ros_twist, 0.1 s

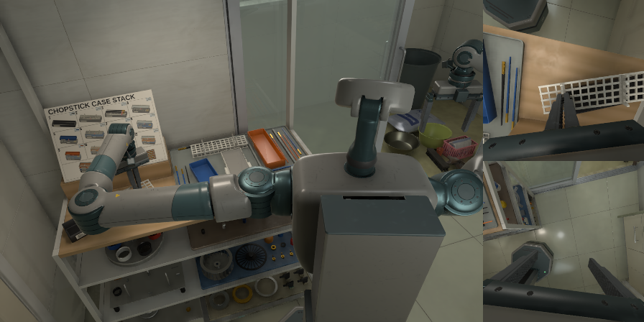R 469 -377 278, 0 0 -100, 0 -100 0, 128. L 352 727 95, 4 6 -100, -65 76 2, 5. Base. Camera -570 186 951, 78 11 -61, 8 -99 -7

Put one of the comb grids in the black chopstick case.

right_twist: {linear: {x: 0.000, y: 0.000, z: 0.000}, angular: {x: 0.00, y: 0.00, z: 0.00}}
right_gripper: {position: 0.128}
left_twist: {linear: {x: 0.036, y: 0.239, z: -0.044}, angular: {x: -0.02, y: 0.00, z: 0.14}}
left_gripper: {position: 0.000}
cmd_vel: {linear: {x: 0.000, y: 0.000}, angular: {z: 0.00}}
